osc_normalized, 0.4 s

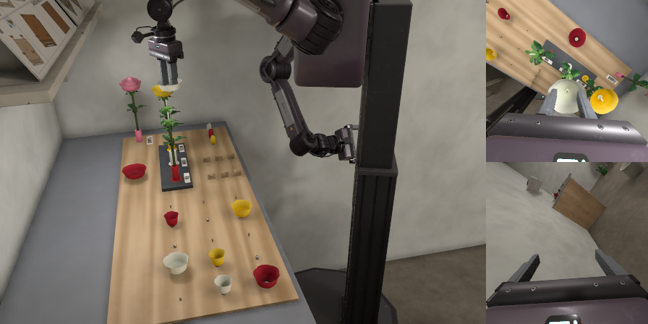R -102 -291 832, -82 -55 -18, -21 57 -79, 110. L 498 69 1165, 0 0 -100, 80 -60 0, 39. Base. Camera 13 1258 1552, 20 -86 -46, -98 -21 -4

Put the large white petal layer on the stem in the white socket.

[0.001, 0.002, 0.001, 0.000, 0.000, 0.000, -1.00, -0.003, -0.039, -0.070, 0.000, 0.000, 0.000, 0.26, 0.000, 0.000, 0.000]
